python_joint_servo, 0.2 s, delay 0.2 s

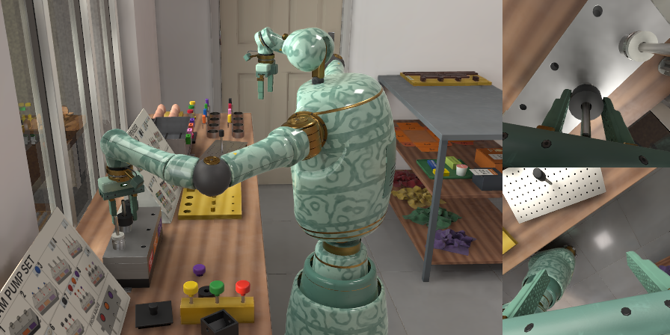R joints 133 80 -96 110 161 -144 89, 404 -428 253, 0 0 -100, 0 -100 0, 110. L joints 91 67 -73 84 -135 119 114, 520 470 113, 0 0 -100, 66 75 0, 43. Torso joints 251. Base. Camera -251 1640 807, 30 -88 -37, -95 -33 0
right.servo_j([2.317, 1.402, -1.681, 1.919, 2.810, -2.522, 1.554])
right.gripper.move(0.110)
left.servo_j([1.581, 1.177, -1.277, 1.467, -2.359, 2.072, 1.994])
left.gripper.move(0.043)
torso.move(0.251)
base.move(0.000, 0.000, 0.000)

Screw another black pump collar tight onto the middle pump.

left.servo_j([1.614, 1.181, -1.326, 1.471, -2.331, 2.047, 1.605])
left.gripper.move(0.034)
